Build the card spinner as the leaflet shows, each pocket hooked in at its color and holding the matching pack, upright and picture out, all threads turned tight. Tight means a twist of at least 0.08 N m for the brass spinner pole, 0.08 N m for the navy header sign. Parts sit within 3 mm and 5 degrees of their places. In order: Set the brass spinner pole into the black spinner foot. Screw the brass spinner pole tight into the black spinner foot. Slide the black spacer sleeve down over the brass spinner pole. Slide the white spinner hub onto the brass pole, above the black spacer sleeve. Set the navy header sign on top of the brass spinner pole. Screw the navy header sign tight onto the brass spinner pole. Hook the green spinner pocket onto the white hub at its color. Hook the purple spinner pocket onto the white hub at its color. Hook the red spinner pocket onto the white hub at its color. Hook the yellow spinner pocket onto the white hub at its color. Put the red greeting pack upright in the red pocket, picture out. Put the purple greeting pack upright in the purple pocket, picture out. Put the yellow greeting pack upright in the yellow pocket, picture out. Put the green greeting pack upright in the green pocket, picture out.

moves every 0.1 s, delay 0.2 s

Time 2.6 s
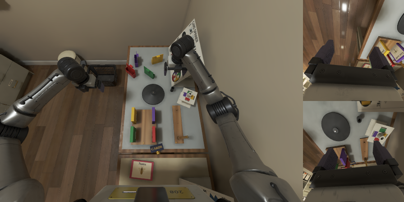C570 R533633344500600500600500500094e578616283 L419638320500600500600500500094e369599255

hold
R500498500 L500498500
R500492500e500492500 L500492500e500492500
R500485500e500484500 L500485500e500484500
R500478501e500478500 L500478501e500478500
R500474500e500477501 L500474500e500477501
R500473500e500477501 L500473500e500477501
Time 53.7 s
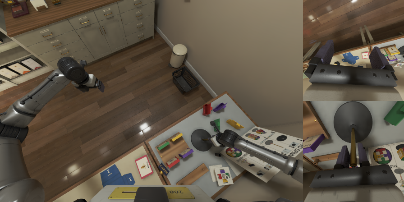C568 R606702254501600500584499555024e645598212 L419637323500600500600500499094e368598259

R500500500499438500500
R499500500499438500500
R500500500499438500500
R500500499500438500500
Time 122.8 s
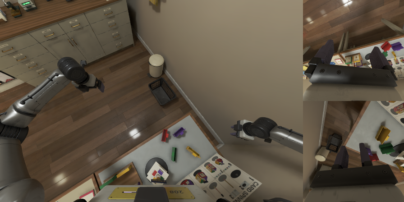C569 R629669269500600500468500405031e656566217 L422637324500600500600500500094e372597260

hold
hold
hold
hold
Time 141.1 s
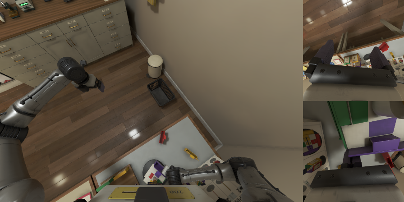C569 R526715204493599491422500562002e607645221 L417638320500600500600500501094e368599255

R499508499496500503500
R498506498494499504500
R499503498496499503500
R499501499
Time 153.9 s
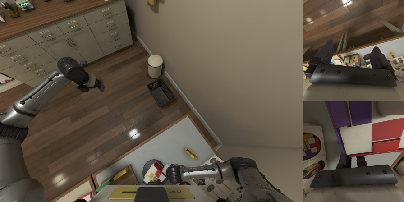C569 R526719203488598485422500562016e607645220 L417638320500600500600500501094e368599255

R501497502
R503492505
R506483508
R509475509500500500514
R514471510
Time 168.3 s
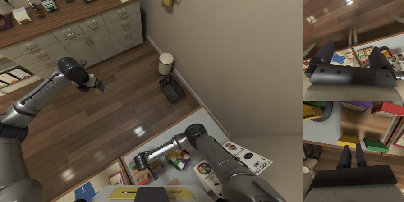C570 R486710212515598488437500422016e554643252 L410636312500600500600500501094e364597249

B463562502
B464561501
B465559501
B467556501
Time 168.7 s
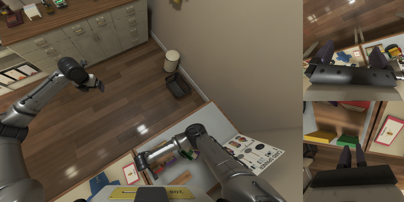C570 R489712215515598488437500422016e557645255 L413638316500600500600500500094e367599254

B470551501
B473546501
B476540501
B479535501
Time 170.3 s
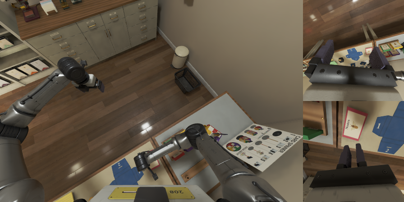C570 R494713218515598488438500422016e559646256 L418639317500600500600500502094e369600252

R526506501505527504530
R536508501507536504500
R541509502509542504500
R545511502511545503500
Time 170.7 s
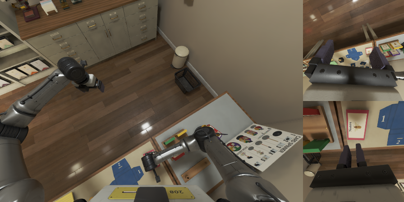C569 R499714219507599490416500446016e567646253 L416638320500600500600500500094e365599256

R545510502511546502500
R546510502511546500500 L500500499
R547510503511546498500
R547510502511546496500 L500500500
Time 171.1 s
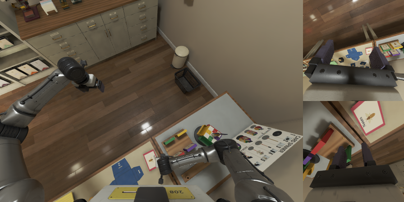C570 R521719219500600503400500506045e594647239 L418639317500600500600500502094e369600252

R547509501510545495500
R542508501508539494500
R535507501506533494500
R524505501504524495500
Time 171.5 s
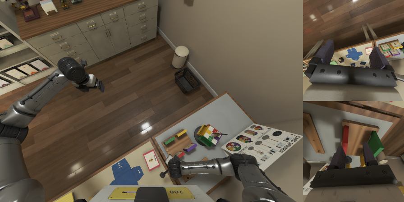C570 R541722220512598514424500565046e609645223 L418639317500600500600500502094e369600252

R515503500502515497500
R507501500501507499500
hold
R500500500
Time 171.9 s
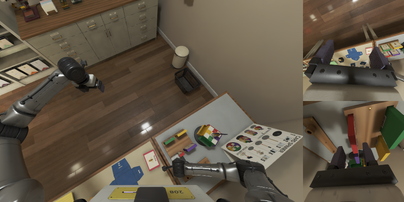C570 R550724221522597514447500585046e613643216 L418639317500600500600500502094e369600252

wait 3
R500500501
hold
R500500501
hold
hold
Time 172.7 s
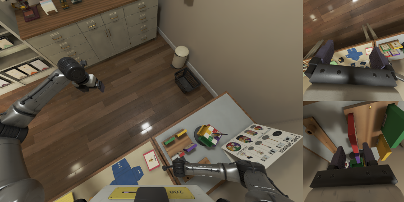C570 R550724221522597514448500585046e613643215 L418639317500600500600500502094e369600252

R500505501
R500512501
R500520501
R501525500
R501522500
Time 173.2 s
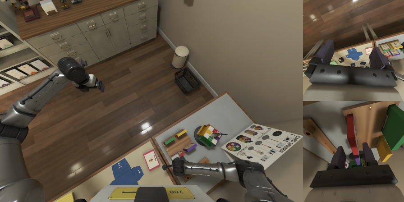C570 R550728221522597514448500585046e612644216 L418639317500600500600500502094e369600252

R500514500
R500507500
hold
hold
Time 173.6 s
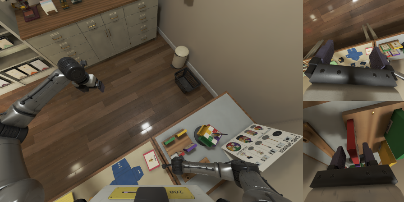C570 R551735221522597514448500585046e609646215 L418639317500600500600500502094e369600252

R500499500500501500469
hold
hold
hold
hold
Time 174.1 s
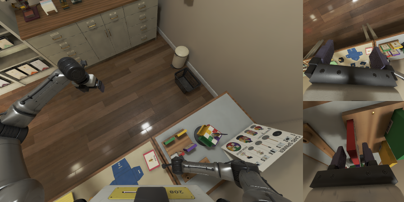C570 R551736221522597514449500586040e609646215 L418639317500600500600500502094e369600252

hold
hold
hold
R500497500
R500492500
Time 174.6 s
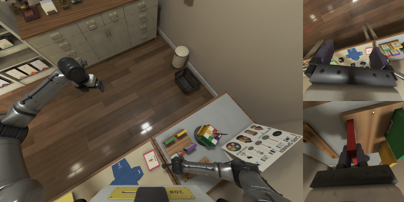C570 R551736221522597514449500586017e609646215 L418639317500600500600500502094e369600252

R500484500
R500477500
R500467501
R501459503
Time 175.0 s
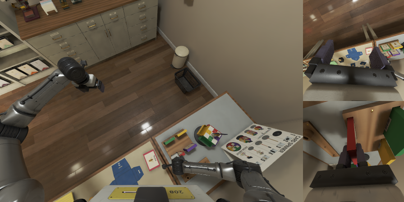C570 R551731221522597513449500586017e610645215 L418639317500600500600500502094e369600252

R502452506500501500500e516487507
R503449509500503500500
R505452518500505500500
R508459527500507499500
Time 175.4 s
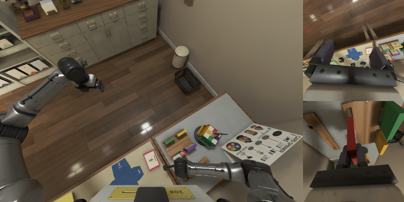C570 R551713223522597513449500586017e617641216 L418639317500600500600500502094e369600252

R513471540500511499500
R518482548500515500500
R524489553500517500500
R528492554500518500500
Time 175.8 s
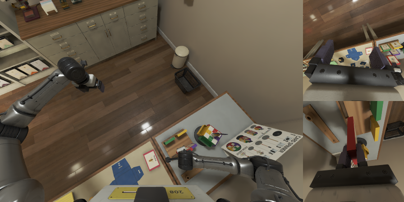C570 R555698235524597510461500592017e622635221 L418639317500600500600500502094e369600252

R532493553500519500500
R536493550501520500500
R541493546501520500500
R544493542500520499500
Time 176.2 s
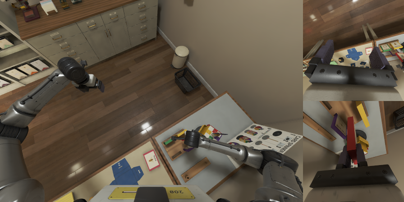C570 R567695257525597503486500599017e627628227 L418639317500600500600500502094e369600252

R549493538500520499500
R552494534501520500500
R556496527501520500500
R558498522500520500500
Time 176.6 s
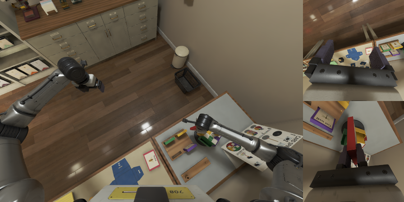C569 R582692275525597495518500598017e629619229 L416638320500600500600500500094e365599256

R559499517500519500500
R560500513500518499500
R558506508500517499500
R553512505500516500500
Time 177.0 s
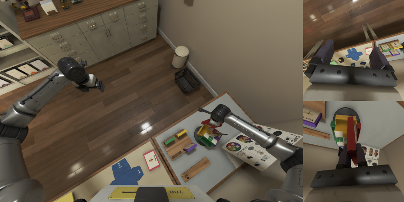C570 R609692284523597489543500590017e639611229 L418639317500600500600500502094e369600252

R541518499500512500500
R528522494501509499500
R512521490501505499500
R501516488500503500500e499503498
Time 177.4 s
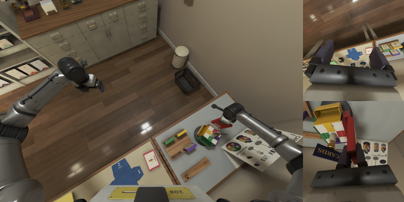C570 R629697285520597484560500580017e641608227 L418639317500600500600500502094e369600252

R496509490e500500499
R495504493
R497501496
hold
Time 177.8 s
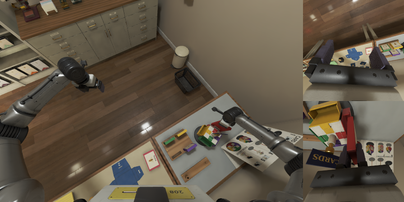C570 R630703281520597484564500577017e640610226 L418639317500600500600500502094e369600252

hold
hold
R498501500497500498500
R496503500495500496500
R493506500493500496500
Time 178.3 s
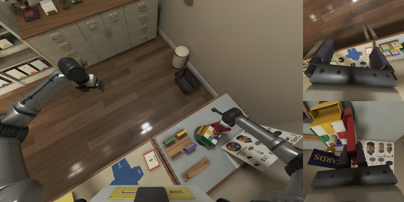C570 R630704280520597484564500577017e641610226 L418639317500600500600500502094e369600252

R493508500493500496500
R495508501496500497500
R496508501
R498506500
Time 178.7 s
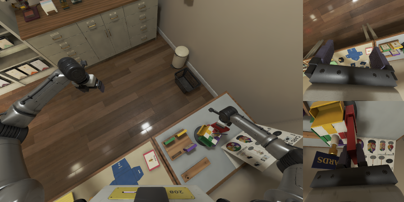C570 R628706280525594476564503577017e637614229 L418639317500600500600500502094e369600252

R498505501501500501500
R501505499502500503500
R504506497503500504500
R505508496504500504500
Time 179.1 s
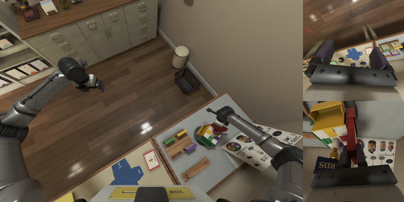C570 R626709281526593475564503577017e635617230 L418639317500600500600500502094e369600252

R505510496504500504500
R504515497
R502518498502500501500
R500517500
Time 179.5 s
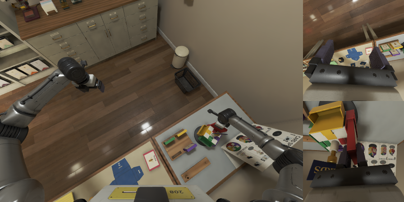C570 R628712279520596480563503577017e636616228 L418639317500600500600500502094e369600252

R501512500501500499500
R500506501
hold
hold
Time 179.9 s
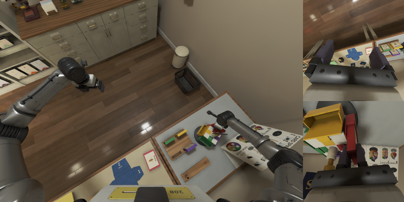C570 R629719279520596482563501577017e634620228 L418639317500600500600500502094e369600252

R500500500500500500512
hold
hold
hold
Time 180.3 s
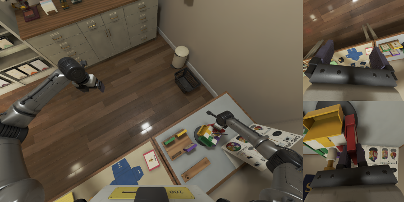C570 R629719279520596482563501577018e633620228 L418639317500600500600500502094e369600252

hold
hold
hold
hold
hold
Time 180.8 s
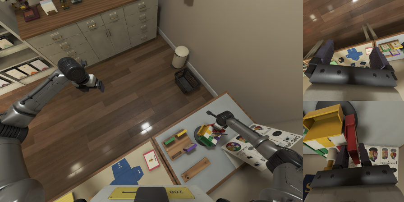C570 R629719279520596482563501577029e633620228 L418639317500600500600500502094e369600252

R499497500
R498492501
R498482502
R498473503500500500516
R496462502500502500500
R494455499500505500500
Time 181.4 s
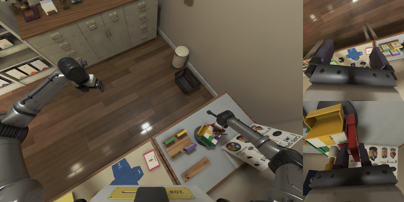C570 R628716279520596482563501577029e635618227 L418639317500600500600500502094e369600252

R489454492500512500500
R483460485500521500500
R474471476500532500500
R467482470500541500500
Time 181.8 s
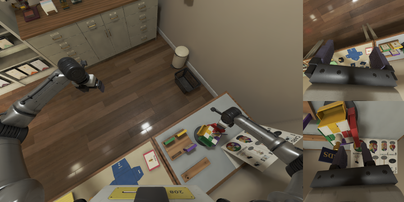C570 R625699279519596481569500572044e642608225 L418639317500600500600500502094e369600252

R461491465500547501500
R460497464500550501500
R460507466500549500500
R462517468499546500500
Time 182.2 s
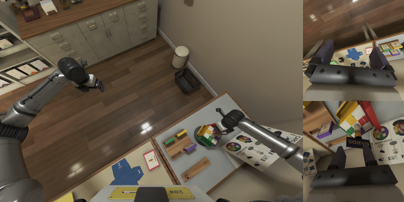C570 R613690267507597475596500526045e646602219 L418639317500600500600500502094e369600252

R465530471500542501500e495515487
R470539473500538500500
R473547476500535500500
R475551479500532500500
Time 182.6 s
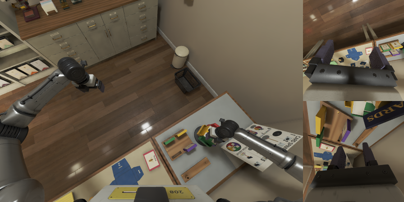C569 R594695253490597476592500460045e641604211 L416638320500600500600500500094e365599256

R478548482500527500500
R482540485500522500500
R488528490500515500500
R493518494500510500500
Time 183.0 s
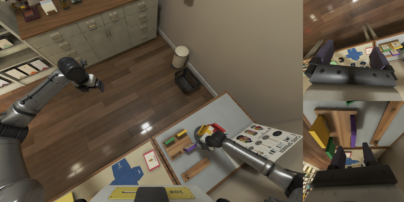C570 R587716245480596482566500425045e638618206 L418639317500600500600500502094e369600252

R497509498
hold
hold
hold
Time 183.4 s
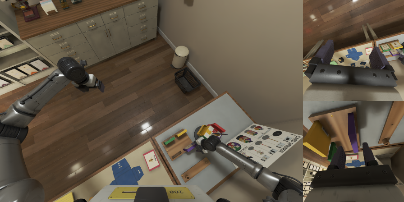C570 R584724242478596486553500415045e633625202 L418639317500600500600500502094e369600252

hold
R500505500
R501511500500501500500
R501520499
R501524499
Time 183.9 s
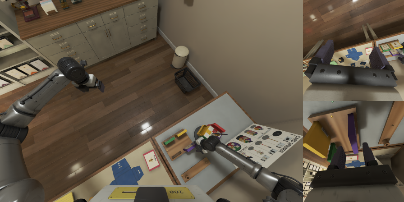C570 R584726241478596486553500415045e633625202 L418639317500600500600500502094e369600252

R500521500
R500514501
R501507500
hold
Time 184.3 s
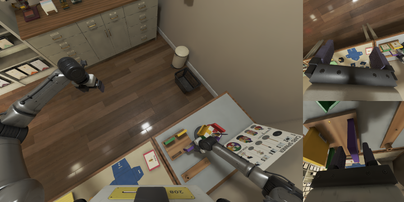C570 R584734241478596486552500415045e629630202 L418639317500600500600500502094e369600252

hold
R500500500501500500470
hold
hold
hold
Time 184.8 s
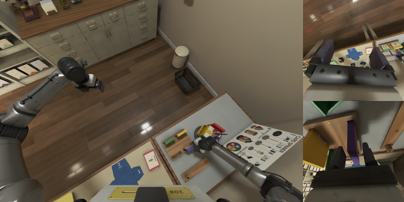C570 R584735241478597486552500415045e628631202 L418639317500600500600500502094e369600252

hold
hold
hold
hold
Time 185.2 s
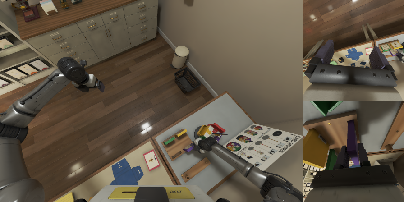C570 R584735241478597487552500415021e628631202 L418639317500600500600500502094e369600252

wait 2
R500496500
R500491500
R500483500
R501475500500498500500
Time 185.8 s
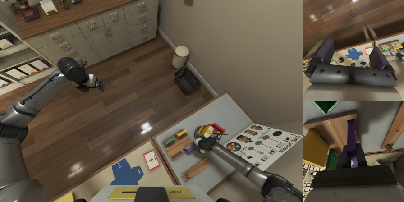C570 R584734241478597487552500415017e628631202 L418639317500600500600500502094e369600252

R505466500500492500500
R510460500499484500500
R516455499499472500500
R522453499500461500500
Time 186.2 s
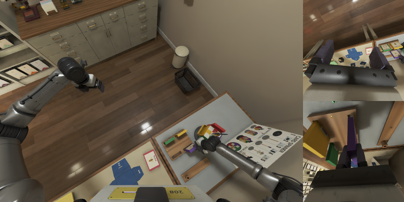C570 R585723241479597485558500419017e633625202 L418639317500600500600500502094e369600252

R527454499500453500500
R529458498499449500500
R530464499499446500500
R531471499500446500500
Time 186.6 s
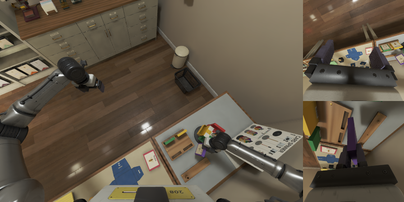C570 R595704241491597476593500464017e643609208 L418639317500600500600500502094e369600252

R531479500500446500500
R530486500499446500500
R530492501499446500500
R530496501499447500500
